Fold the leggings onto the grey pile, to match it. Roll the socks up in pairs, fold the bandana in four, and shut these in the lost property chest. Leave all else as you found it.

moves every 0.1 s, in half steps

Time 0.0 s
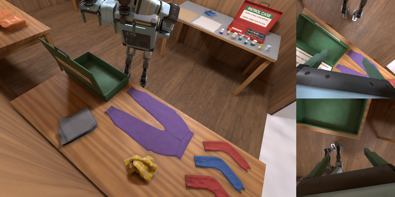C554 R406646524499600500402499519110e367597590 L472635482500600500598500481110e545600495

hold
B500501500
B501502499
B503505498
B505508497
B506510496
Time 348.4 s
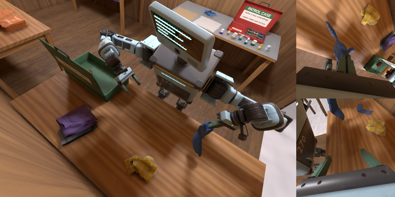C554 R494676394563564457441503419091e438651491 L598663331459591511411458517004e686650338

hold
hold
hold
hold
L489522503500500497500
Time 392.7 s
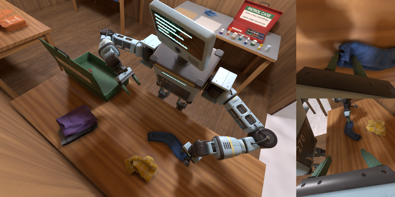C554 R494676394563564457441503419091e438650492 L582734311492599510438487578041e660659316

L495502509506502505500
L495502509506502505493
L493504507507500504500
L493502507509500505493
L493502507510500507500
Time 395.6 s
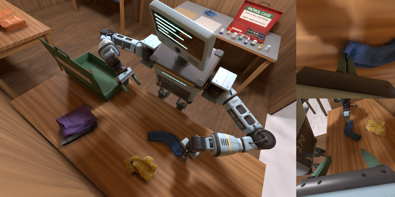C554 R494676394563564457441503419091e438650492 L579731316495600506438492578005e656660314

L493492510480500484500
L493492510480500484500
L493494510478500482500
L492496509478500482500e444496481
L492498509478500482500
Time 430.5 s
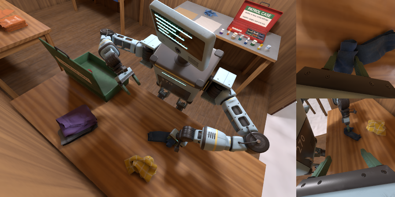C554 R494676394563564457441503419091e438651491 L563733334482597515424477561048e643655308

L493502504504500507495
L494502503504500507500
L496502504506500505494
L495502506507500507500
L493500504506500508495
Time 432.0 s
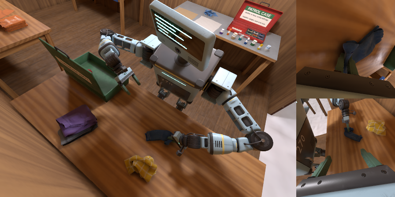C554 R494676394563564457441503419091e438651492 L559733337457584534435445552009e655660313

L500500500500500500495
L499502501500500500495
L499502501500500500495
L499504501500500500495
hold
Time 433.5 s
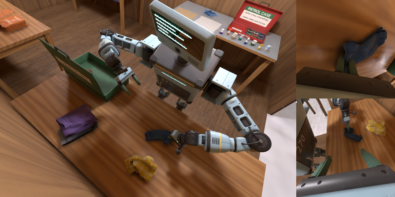C554 R494676394563564457441503419091e438651492 L558733337466589529427456551009e649659311

L496492499491490475500
L494492500491488475500
L493492502491488475500
L492492503489490473500e437482485
L492494503489490473500e433478487
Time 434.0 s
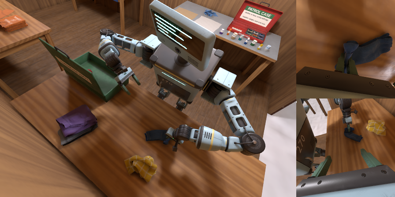C554 R494676394563564457441503419091e438650492 L557731338486597519414478546009e636655306

L492494503491490475500
L492496503491490475500
L490494502491490475500
L492496503491490475500
L490496502489490473500
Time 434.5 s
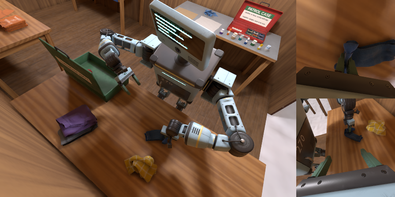C554 R494676394563564457441503419091e438650492 L555729339507599510408503538009e618652305

L489498503489490473500
L489498503489490476500
L490498505489490476500
L492498503491490475500
L490500502491490475500
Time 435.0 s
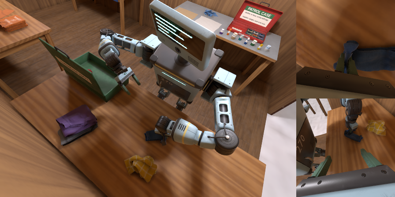C554 R494676394563564457441503419091e438650492 L552729339529596503408527528009e601650307

L492500503491490475500e441496516
L492500503491490475500e441496519
L492500503491490475500
L493502502491488475500
L496502502488488475500
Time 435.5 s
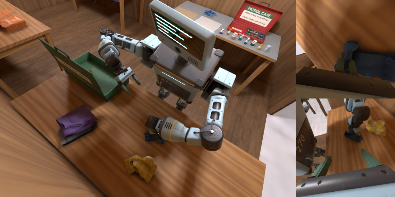C554 R494676394563564457441503419091e438650492 L550729340549587500414548518009e586651311

L496500502488490475500
L496502502491490475500
L497502500491490475500
L499502499491490478500
L500502500494494486500
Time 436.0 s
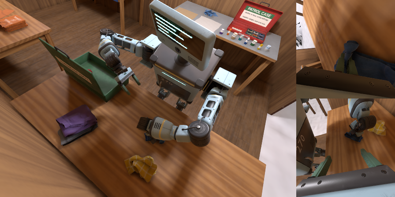C554 R494676394563564457441503419091e438650492 L549729340569573498427569503009e575655317

hold
hold
hold
hold
L503494500502500507510
L506488500502500515519
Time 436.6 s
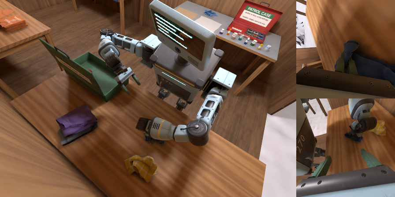C554 R494676394563564457441503419091e438650492 L549729340569572498428569503013e575654317

L504488498501500520500
L500494500499500521505
L494498500501500523500
L489500500502500521503
L485502502502500521500
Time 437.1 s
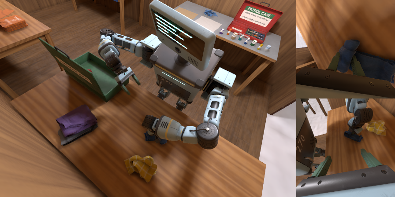C554 R494676394563564457441503419091e438650492 L548727340553585499415553503035e583650313

L480502501501500523503
L480502501501500523500
L480502501501500520500
L480502501501500520500
L483502501501500520500
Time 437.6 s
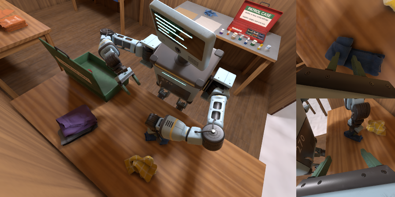C554 R494676394563564457441503419091e438650492 L543728340536593499407536503038e588649310

L486502500501500520500
L486504500501500520503
L486504500502500521500
L486504500502500521504
L486504500501500520500
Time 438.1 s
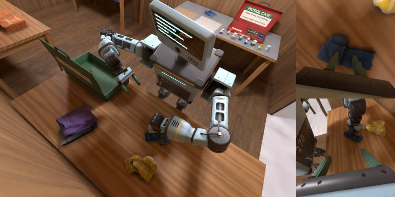C554 R494676394563564457441503419091e438650492 L539729340517598500402517503042e595649308

L487504502501500517500
L493502502500500511500
hold
L500500500
hold
L500498500
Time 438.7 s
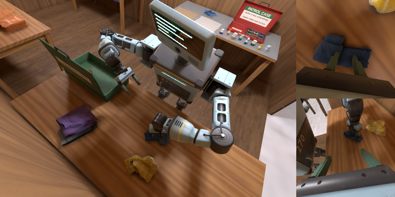C554 R494676394563564457441503419091e438650492 L537729341509600500400509503042e597650307

L500490500502504504500
L497482500502506507500
L497482500500508508500
L500486500502508510509
L515490495503512514500e545490490
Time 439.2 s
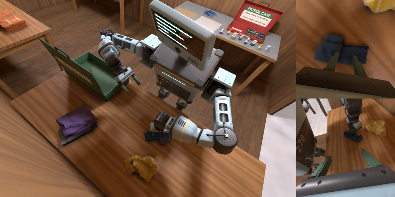C554 R494676394563564457441503419091e438650492 L537726341503600500400503509049e601649307

L532494492505518518510
L555498488505520521500
L566498485504518523509
L560498488504518523500
L544500491505518521500
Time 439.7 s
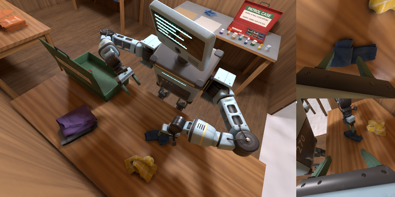C554 R494676394563564457441503419091e438651492 L550724338484599504405483525069e627649305

L523504496505512513500
L506510500
L500516500
L500524500
L500530500e490508499
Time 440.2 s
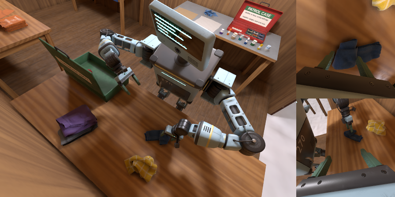C554 R494676394563564457441503419091e438651492 L553728337479597507407477530069e634652306

L500532500
L499518499
L501508501
hold
hold
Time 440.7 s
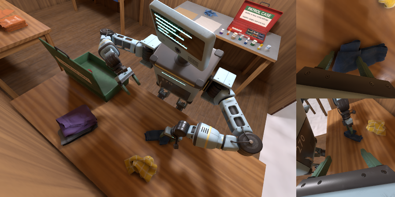C554 R494676394563564457441503419091e438650492 L553732337479597507407477530069e633654306

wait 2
L500502500
L497504500
L497504500
L500504500
L500504500
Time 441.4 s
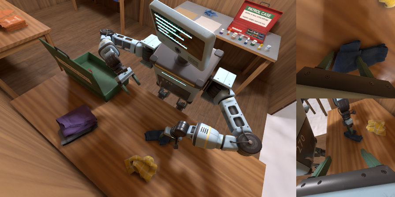C554 R494676394563564457441503419091e438650492 L553733337479597507407477530069e632654306

L500504500
hold
hold
L497504500499500501494
L496502502499502504500
L493502502502502507495
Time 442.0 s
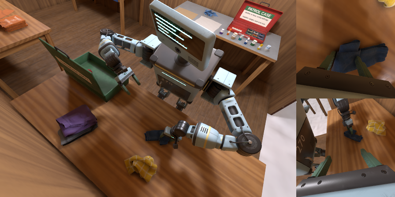C554 R494676394563564457441503419091e438650492 L553733338477597507408476531057e632654306

L493502502503500506500
L493502502503500506495
L492502503502500507500
L493500502502500507494
L492502503503500508500
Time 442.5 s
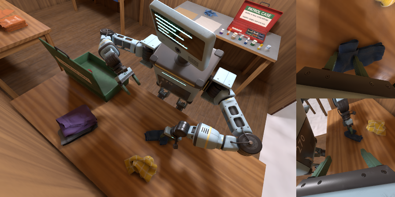C554 R494676394563564457441503419091e438650492 L551733338473596508409471530047e633655306

L492500503503500508495
L492502503503500508500
L493500502503500511495
L492500503505500513500
L493500502505500513495
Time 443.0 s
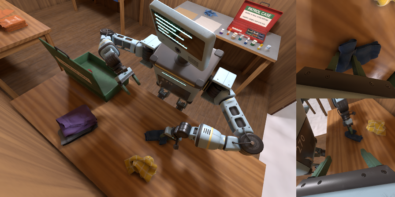C554 R494676394563564457441503419091e438650492 L549733339464593511412463529033e637657307

L493502502505500513500
L493500502505500515494
L492500503506500517500
L494500503506500520495
L494500503506500522500
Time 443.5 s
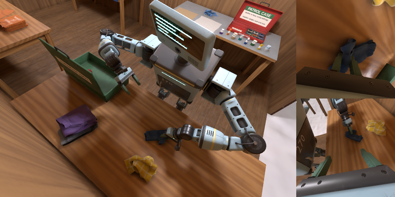C554 R494676394563564457441503419091e438650492 L548732339451586516419448527023e643660309

L496500502506500520490
L497502500505500510490
L499500499502498504492
L499500499500498500492
L497502500500500500494
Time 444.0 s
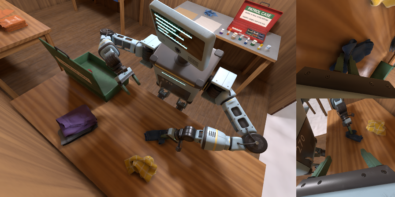C554 R494676394563564457441503419091e438650492 L547733339445582517422442525013e648662310

L497502500500500500494
L500502500500500500494
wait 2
L497502500
hold
L500502500
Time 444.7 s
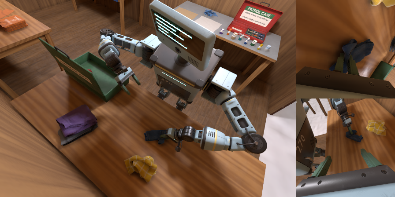C554 R494676394563564457441503419091e438650492 L547733339445582517422442525013e647662310

L500502500
hold
hold
hold
L499504501
hold
L500502500
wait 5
L497500500498498487500
L497496500495496476500
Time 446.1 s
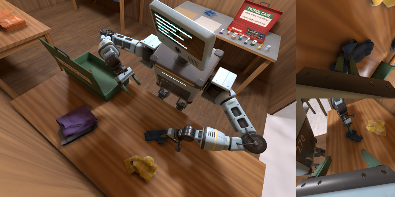C554 R494676394563564457441503419091e438650492 L547733339447583517420445525013e646662310

L496492499495494470500
L497492500495494470500
L494492500495494470500
L493492499495496470500e432476488
L492492500495496470500e430474490
